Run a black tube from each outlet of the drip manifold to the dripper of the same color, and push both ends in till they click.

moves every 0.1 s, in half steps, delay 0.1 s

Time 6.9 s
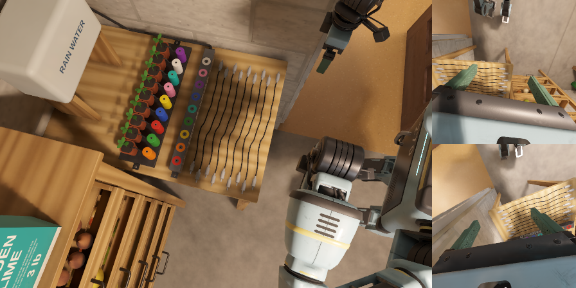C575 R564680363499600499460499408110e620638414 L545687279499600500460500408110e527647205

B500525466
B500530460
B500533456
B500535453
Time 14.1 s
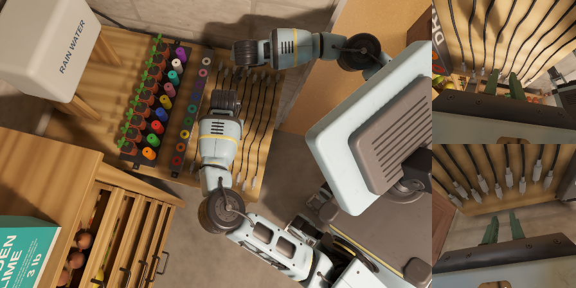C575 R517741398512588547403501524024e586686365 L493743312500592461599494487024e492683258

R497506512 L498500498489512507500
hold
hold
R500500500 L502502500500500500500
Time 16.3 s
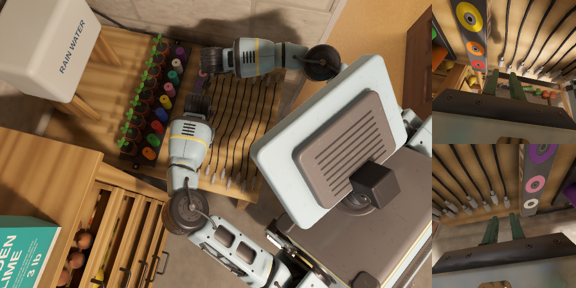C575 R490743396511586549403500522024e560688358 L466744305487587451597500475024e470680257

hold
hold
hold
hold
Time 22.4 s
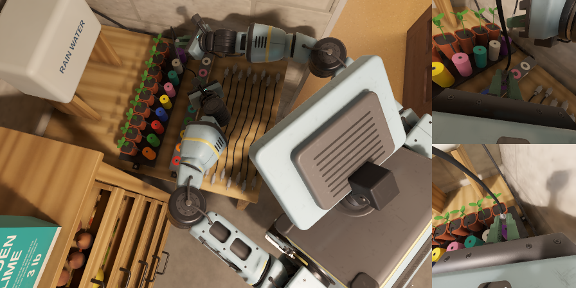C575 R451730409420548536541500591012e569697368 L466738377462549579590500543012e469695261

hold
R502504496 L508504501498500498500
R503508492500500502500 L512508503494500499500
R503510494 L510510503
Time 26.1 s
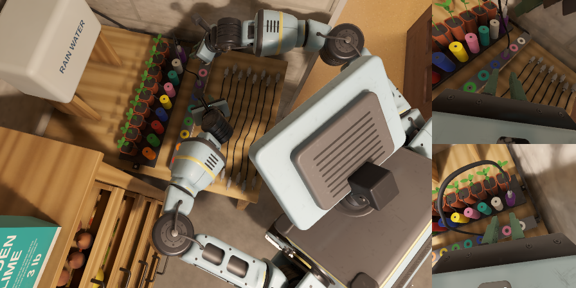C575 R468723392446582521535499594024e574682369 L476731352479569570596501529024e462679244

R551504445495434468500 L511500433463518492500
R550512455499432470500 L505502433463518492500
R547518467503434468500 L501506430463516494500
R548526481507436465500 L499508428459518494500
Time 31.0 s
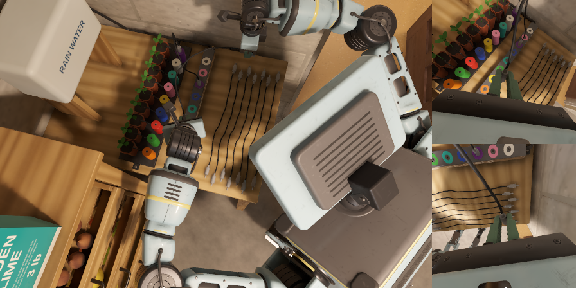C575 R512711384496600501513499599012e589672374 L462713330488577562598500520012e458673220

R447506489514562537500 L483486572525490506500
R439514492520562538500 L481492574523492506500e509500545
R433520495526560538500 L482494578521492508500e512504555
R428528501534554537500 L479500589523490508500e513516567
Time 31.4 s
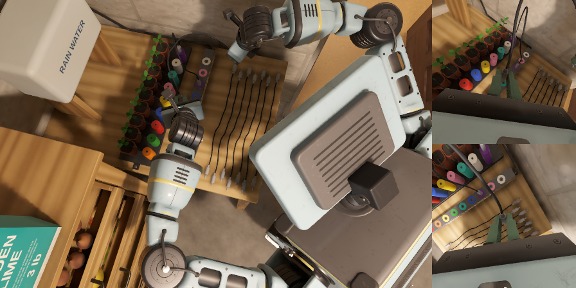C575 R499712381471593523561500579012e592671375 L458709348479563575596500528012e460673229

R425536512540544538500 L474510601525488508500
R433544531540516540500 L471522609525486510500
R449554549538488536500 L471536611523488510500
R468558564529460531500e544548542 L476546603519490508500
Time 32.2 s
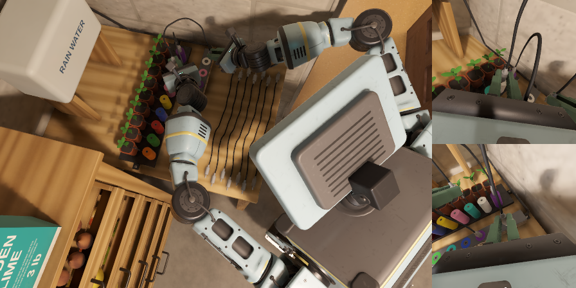C575 R480732399426554541549500587012e594683380 L448722389462536585591499541012e471693263

R479534526505490508500 L484530536
R487516511502498504500 L492516517502498502500
L496504504
R500500502
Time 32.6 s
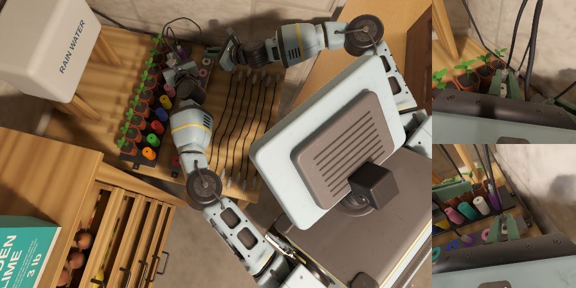C575 R476738403420548536541500591012e594691382 L445728395459533585590500543012e479701273

hold
hold
hold
hold
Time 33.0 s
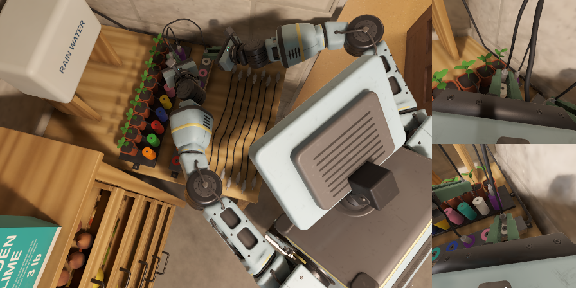C575 R476738403420549536542500591012e594691382 L445728395459533585590500543012e479702273

hold
R497510494 L506504499
R497518488 L512508499
R497518490 L510512497
R500514496 L506512497498500498500
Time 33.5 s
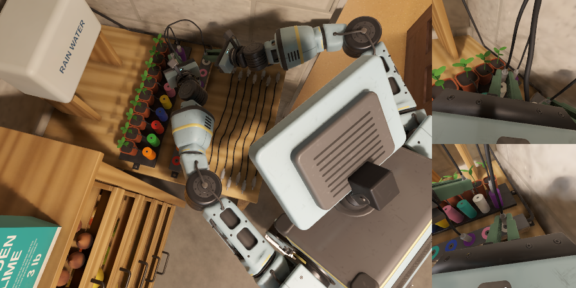C575 R475741402420549536542500591012e593693382 L446729395459533585590500543012e479702273

R498516500 L504512500
R496522502 L502514502500500500500
R496530500500500496500 L498518504
R500540500497500494500e490510497 L497520506
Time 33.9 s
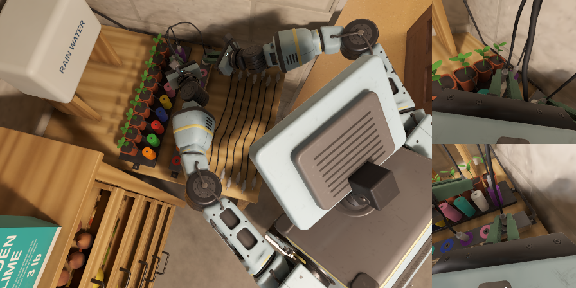C575 R475744402420548536542500591012e592696382 L447731395460534585590500543012e479703273

R502550500495500490500e487506495 L498524504498500500500
R502556500495500488500e483506494 L500528502496500498500
R502552500 L498534500494500497500
R502548500 L498544500491500495500
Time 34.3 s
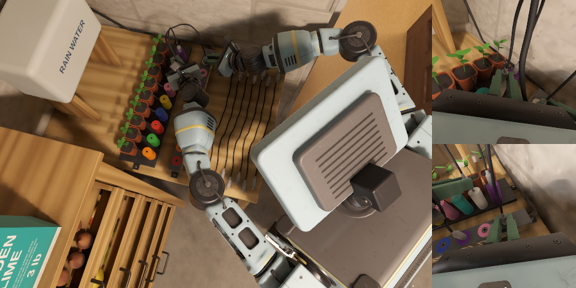C575 R475746402421549536542500591012e591696381 L447734395459533585590500543012e480705274

R502538500495500490500 L500556500489498493500
R502528500495500494500 L500558500487498495500
R502522500 L500560500487500495500
R500518500497498494500 L498554500
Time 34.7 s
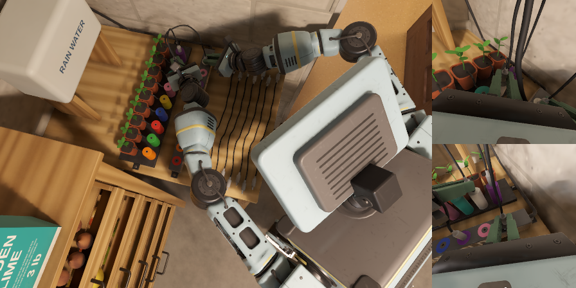C575 R475746402421548537542500591012e591697381 L447735395459534585590500543012e481706275

R500512500498498496500 L498524498496500498500
R500506500498500500500 L498504498500498500500e491492493
R500504500 L500500498502498500500
L500498500
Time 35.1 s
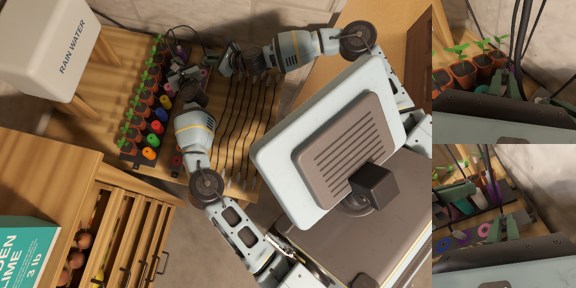C575 R475746402420548536541500591012e592697382 L447736396460535585590500543012e480706274

hold
L500498500500500502500
hold
R500504500500500498512 L500498500500500502512
hold
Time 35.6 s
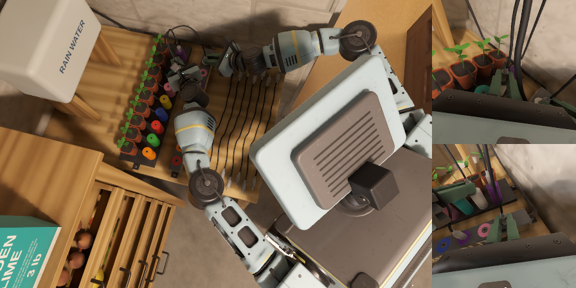C575 R475746402420549536542500591012e592697382 L447736396459534585590500543012e480706274

R500502500500500500500
L498502498500500500500
R502500500 L500502496
R508496497 L508494481
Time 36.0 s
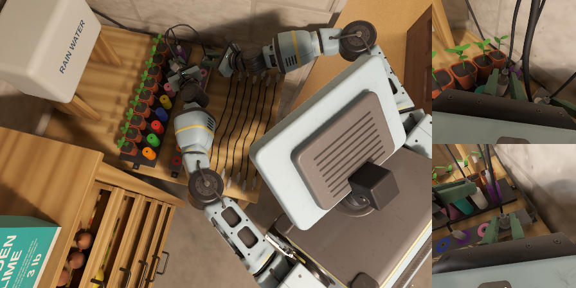C575 R475747402421549536542500591024e592697382 L447736395459534585590500543024e480706274

R515488490500500498500 L520484460
R520478484497500494500e516468502 L530472437498502498500
R521468474497500492500e512452497 L536464422496502496500e442458425
R518450462492502483500e499426486 L543456409489504495500e450436425
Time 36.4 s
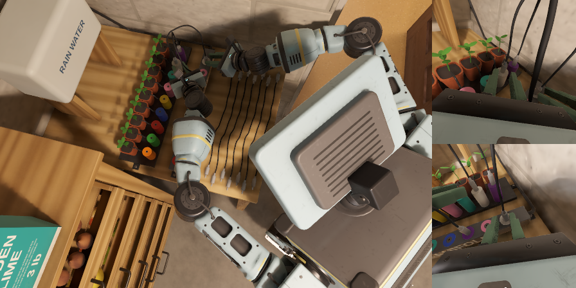C575 R478743399422551536542500591024e595695382 L452732385460536585590500543024e471702265

R509436453487502473500e483412474 L549456409481508492500
R497426446486500465500e471428469 L542458421477510490500
R488428443484500461500e459466472 L534468438473510491500
R488436441482492460500e451482471 L532472442469512489500e497442466
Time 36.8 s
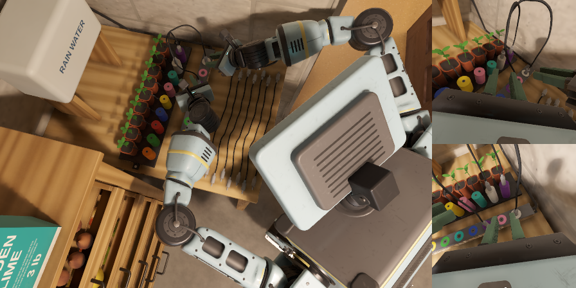C575 R479729389434568531542499591024e592679378 L461723367467548581593500538024e463688250

R500450438481474454500e449484469 L539476430458516484500e494460462
R512466438483456453500 L544482417452520483500e494468462
R527496451490444459500 L544492415452522487500
R539522472495436466500 L540504420455522488500
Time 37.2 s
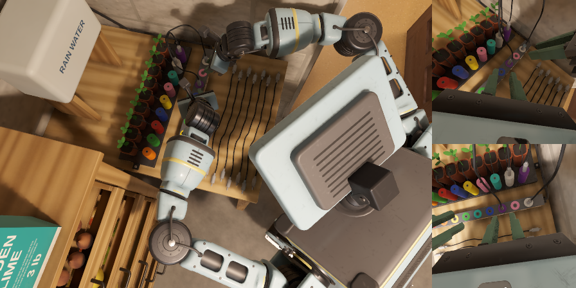C575 R480720376456589510521500598024e582676372 L469718352482573566597500526024e462678242

R545532489499434470500 L536514422453522489500
R546530499503434470500 L530524421451520491500
R549528505509436467500 L524532417449520493500
R550526513513436467500 L518540416445520495500
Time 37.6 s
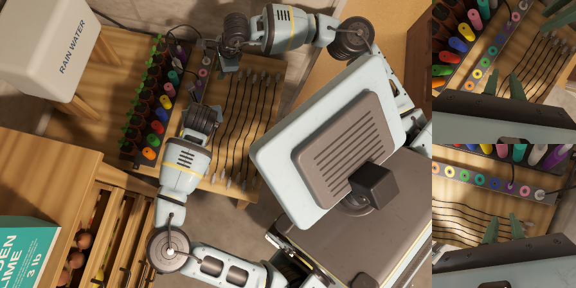C575 R490726374477597494473500596024e579680372 L477722335495592540599501511024e462675238

R549526523517438466500 L512546418445520495500
R544528534521438466500 L508548417443520498500
R534534543527440467500 L504548417446520501500e510496521
R523538552531442471500 L498546420448520503500e512492523
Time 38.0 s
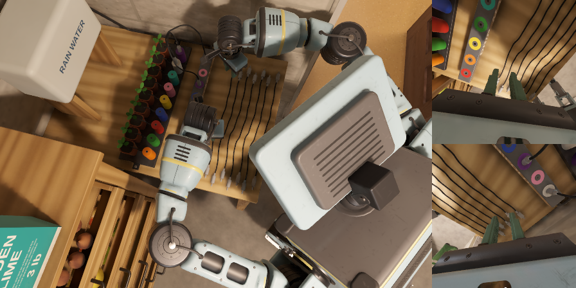C575 R499731378501600501437500577024e575681369 L479730319500600506600500498024e462676241

R512544561536442474500 L492544422448520505500e510500523
R504548564536446478500 L489544431452518505500
R501552554534454482500 L488546445458516506500
R500548538529462487500 L492544461465512508500
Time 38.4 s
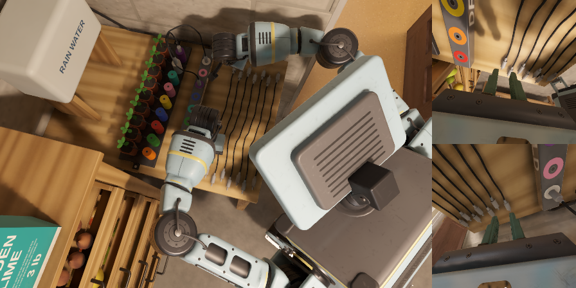C575 R502740391514595529411500545024e571684367 L478740303495595470599500483024e464676245

R500542522521472494500 L496540476475510507500
R499532510514482497500 L499530490484506504500
R500516504508492499500 L500516496
R500504500502498500500 L500504500498502500500
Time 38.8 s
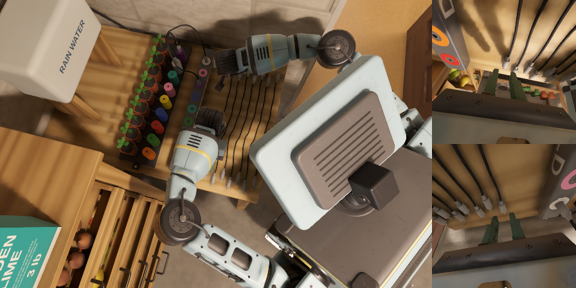C575 R502750396512587548403500524024e571686368 L476749297488587452597500476024e466681251

hold
L500500500
hold
hold
R498514500500502500496 L498514500500500500496
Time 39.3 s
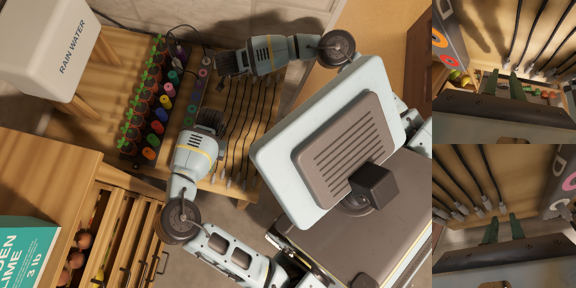C575 R502750396512587548403500523024e571686368 L476749297488587451597500475024e466681252

R498528502500504500500 L498528500
R498534502 L498534500
R498530500 L500530502
R500522498 L500522500
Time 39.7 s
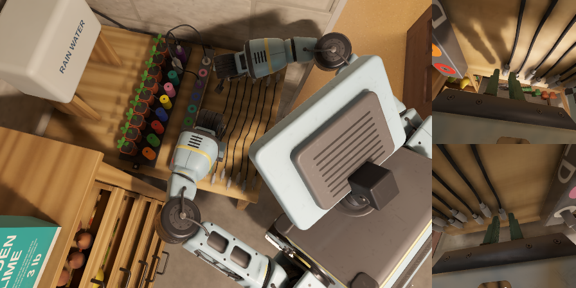C575 R502755397513587548403500525020e570689368 L476755297488586451597500475020e466684252

R500512500 L500512500
R500504500 L500504500
hold
R500500500500500500480 L500500500500500500480
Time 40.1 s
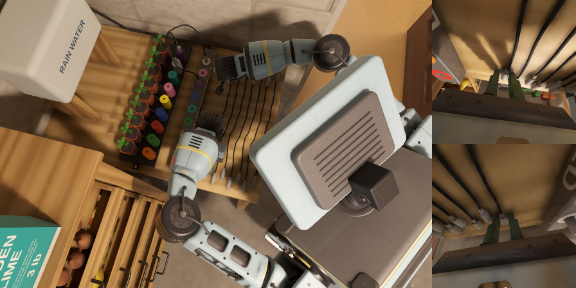C575 R502758397513587548403500525020e569691368 L476757297488586451597500475020e465685253

hold
hold
hold
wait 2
R497482494490508503500 L502484504510492499500
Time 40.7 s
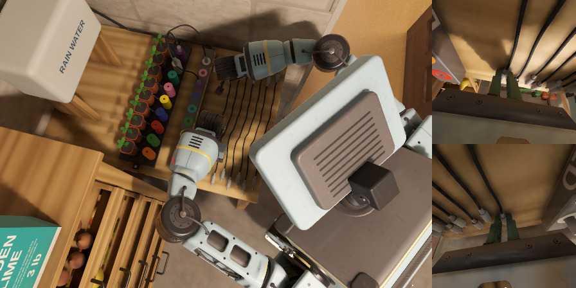C575 R502758397513587548403500525012e569691368 L476757297488586451597500475012e465685253

R495462488481518506500 L507464509520484496500
R488446485473528511500 L515452511530476495500e485466453
R482444480465534516500 L523454514538470494500e484464443
R473444475460542520500 L532454517544464498500e483466435
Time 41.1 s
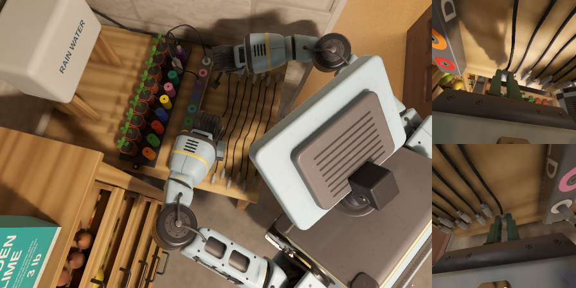C575 R500751395514592536407500536012e569689367 L478751298494592462599500485012e463681247

R469446471456546525500 L538460516548460499500
R465450469459546530500 L540466516549458503500
R463456472461546534500 L542472518549458507500
R457458474466546538500 L537474526547458511500
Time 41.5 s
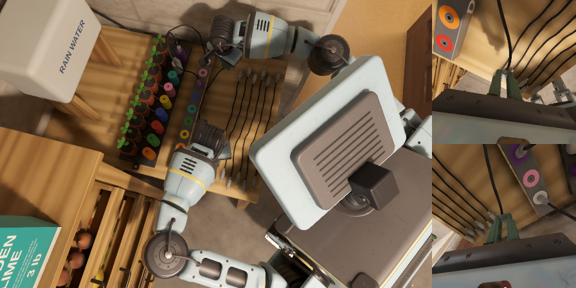C575 R494739389502600503424500565012e567689365 L485742302500600495599500514012e460675233

R447458477468548539500 L527474533548458515500
R434460481470548543500 L511474545548458521500
R422462488474546545500e522504516 L491474555549460525500
R407466497481544546500 L467474572547462527500
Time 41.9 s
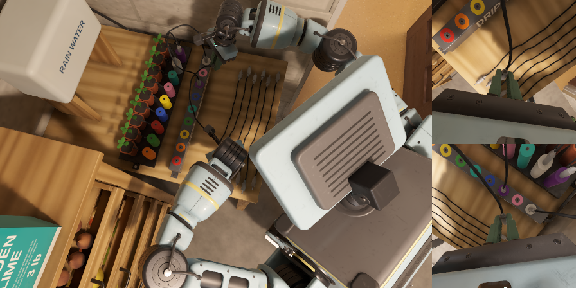C575 R483730384470594483451500587012e572689370 L491736309485595529590501544012e461669228

R396468506485542546500 L446474586545464530500e521486548
R394476509488540543500 L433480595539466530500e525494564
R404482510494538543500 L427484598535468533500e526508576
R428496507498534542500 L427494598531470533500e527522584
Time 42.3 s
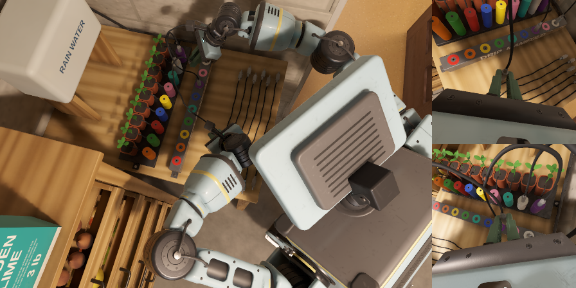C575 R462723384437576487480501598012e570691368 L481731326457576549575500566012e466666238

R452508505500530542500 L431504593527472529500e529532586
R464524502499524534500 L440520580521478524500e526538574
R466534497500516524500 L448530560514484519500
R468532497502508516500 L456532539507490511500
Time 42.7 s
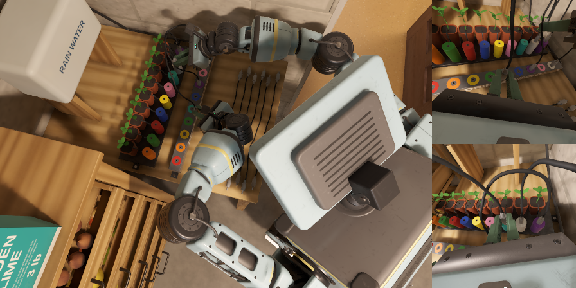C575 R450724386417555502503500600012e572696371 L467731346434555551561500580012e471672255

R474526499503504508500 L468526521503494506500
R486516501 L483516510
R496504500500502500500 L496506502
hold
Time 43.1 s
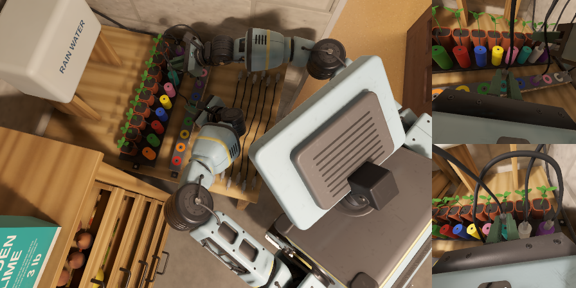C575 R445729385413549507507500600012e568700368 L460737351428549549556500583012e473678260

hold
hold
hold
hold
R502504496500500504500 L509512505
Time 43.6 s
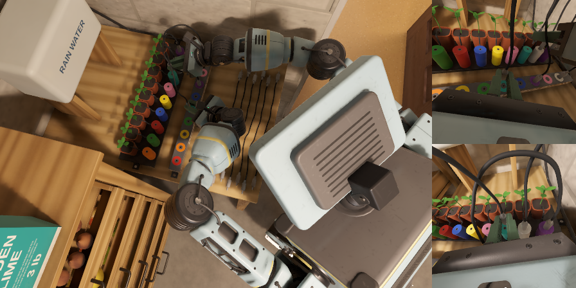C575 R445729386413549507508500600012e569699368 L460737351428549549556500583012e473678260

R501508492 L517522508498500498500
R503512492500500504500 L513524507
R501512494 L502516502500500498500
R500512498 L498518500
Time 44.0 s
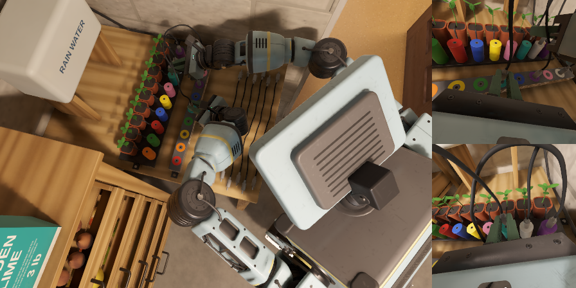C575 R445731384412546507508500600012e570700369 L463741353428550549556500583012e474681263

R500512498 L498522502
R498516498 L498534502498500496500e503514510
R496520498 L500540500495500494500
R496524500 L502548498493500493500
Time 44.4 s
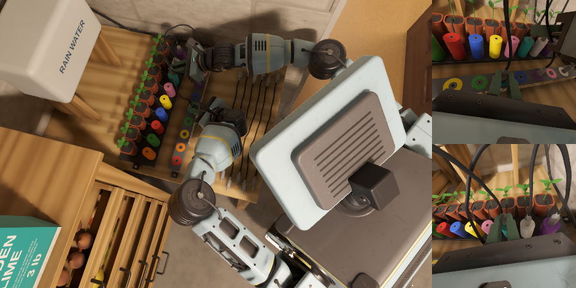C575 R445734384412546507508500600012e570701369 L462745353429551549556500583012e474683264

R498528504500500496500 L502552498493500491500
R498536504499500492500 L502552498491502489500
R498546502499500490500 L500548498491502489500
R498550500499500488500 L500532498493502491500
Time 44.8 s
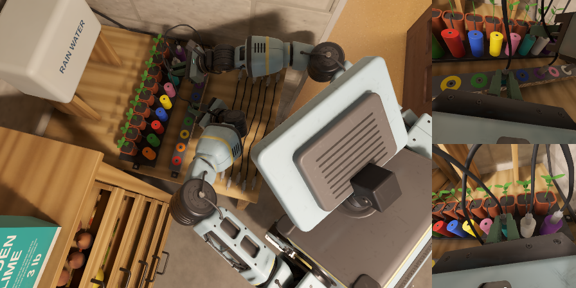C575 R445736384412546507508499600012e569703369 L462746353429550549556500583012e474685264

R500560500497500486500 L500524500495500492500
R500560500496498484500 L500520500495500494500
R500556500499498486500 L500514500
R500534500499500492500 L500508500498500496500
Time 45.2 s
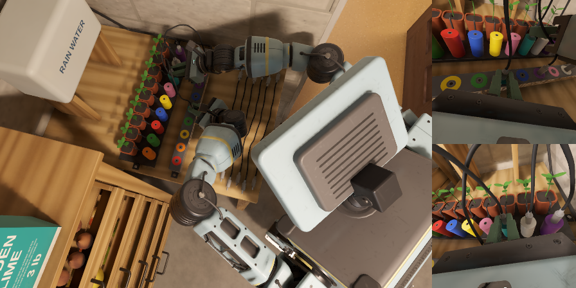C575 R445737384412547507508500600012e568704368 L462746353429550549556500583012e474685264

R500510500500500498500 L500502500498500500500
R500504500500500500500
hold
R500502500
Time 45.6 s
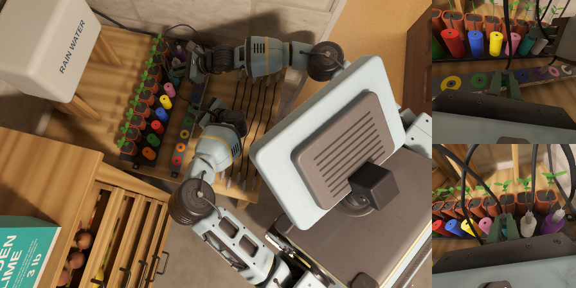C575 R445737384412546507508500600012e569703369 L462746353429551549556500583012e473684264

hold
R500504500
R500516500500500496500 L500504498498500498500
R500528500499500492500 L500506498
R500542500499500488500
R502554500499500486500 L500508500498500496500
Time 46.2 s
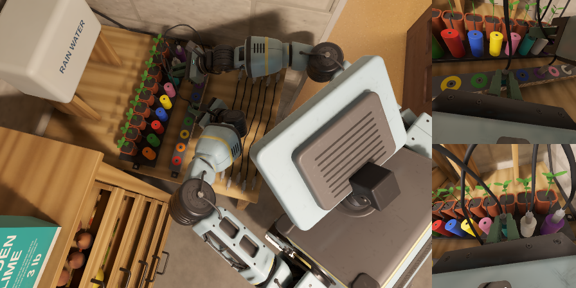C575 R445737384412547507508500600012e569704369 L462746353429551549556500583012e473684264

R502556502
hold
R502552500499500486500
R502548500499500488500 L500506498498500498500
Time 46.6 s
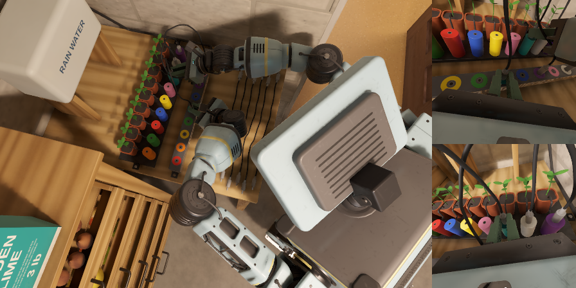C575 R445738384412547507508500600012e568705368 L462746353429551549556500583012e473685264

R502524500499500494500 L500504500
R502502500500500502500e505486506 L500502500498500500500
R502498500
R502496500 L500502498500500500500
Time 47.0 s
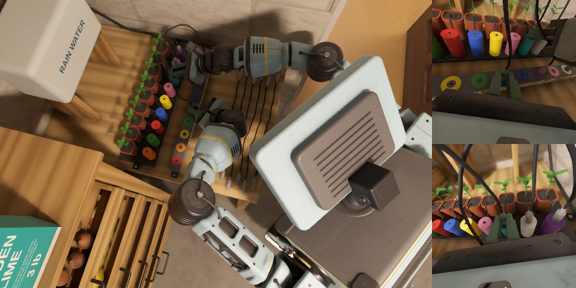C575 R444738384412547507508499600012e569703369 L462746353429551549556500583012e473684264

hold
hold
R502496500498500502512 L500502500500500500512
hold
R502498500500500500500
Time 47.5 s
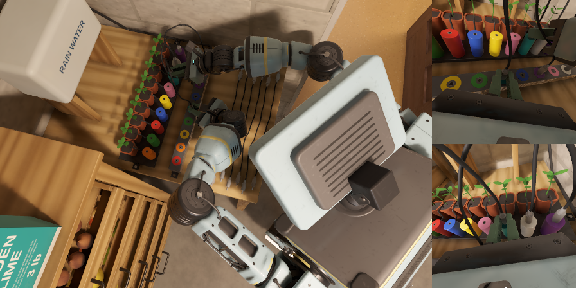C575 R444738384412547507508500600015e569703369 L462746353429550549557500582016e473684264

hold
R502498500 L502498498
R522488500 L508494495
R548474497 L513488491
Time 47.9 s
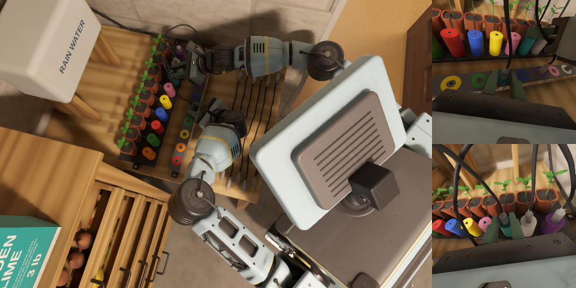C575 R445738384412547507508500600024e569702369 L462747353429551549557500582024e473684264

R574460493500502496500 L521482486498502498500e501478492
R591448487499502492500 L524476483e503472492
R601436482499502486500 L526470483498504496500
R602428476498504478500 L527464487495508492500
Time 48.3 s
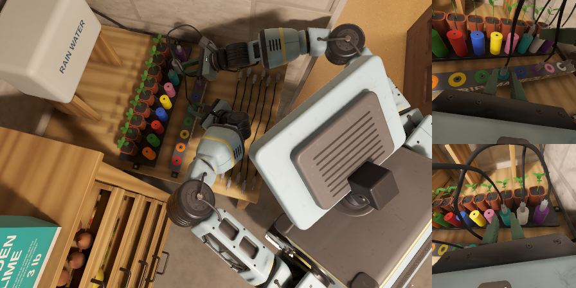C575 R459730382413549508509500600024e583690377 L466743350430552549557500582024e474680262

R597426464496506464500 L523462490491514489500
R594422456495506454500 L521456494486520485500
R592428455496492444500 L529458489480528478500
R590444457496474440500 L539464484471536473500
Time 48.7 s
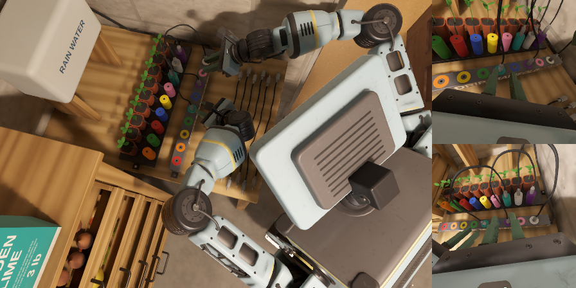C575 R480714375427567510513500599024e597674378 L472734348439560552565500576024e472674256

R581468466498454444500 L548474479465540469500
R568494481503442449500 L552484473461540468500
R556516500507436451500 L546488461457540470500
R548528513511436453500 L537488450453540475500
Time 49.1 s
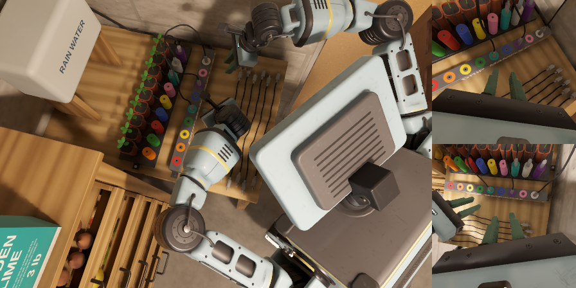C575 R496706369454589497491498600024e596669376 L480728344464579550582501558024e469669248

R541540526517442452500 L530486443452540479500
R538548538523444451500e445502473 L524484435452540483500
R531552549530446455500 L515490430450538487500
R524554558534448458500 L505500425447538489500
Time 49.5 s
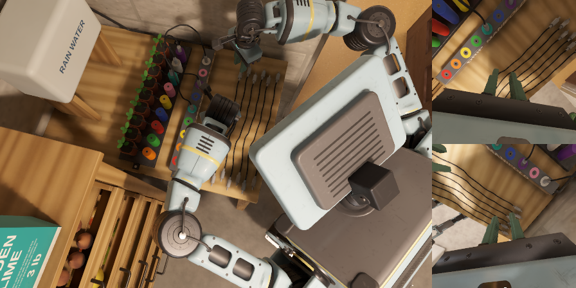C575 R507715375495600497444499583024e586670372 L488725331493597522596500527024e468670246

R511562571540448462500 L492518418443540494500
R498566579543448468500 L481536415443542498500e504512518
R491566571540454474500 L476548424448538501500
R490564557536460480500 L478552438454532503500
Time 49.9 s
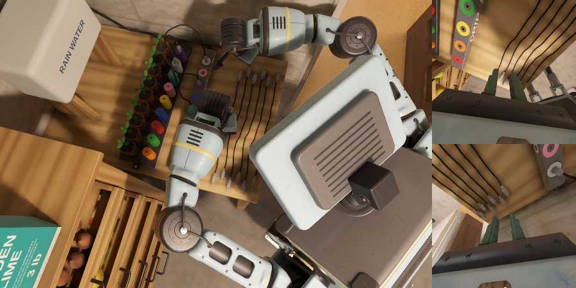C575 R510726387517596523420500559024e576674368 L488727317500599489600501502024e468672249

R491556535529470487500 L486550461466524503500
R496544517521480492500 L492540483478516504500
R499524506512490497500 L497522494490508503500
hold
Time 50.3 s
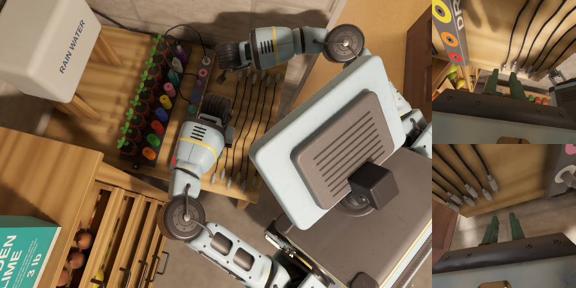C575 R508739398520583552406500535024e573678367 L484738305492591460598499479024e469677254

hold
hold
hold
B498502500
B492509501
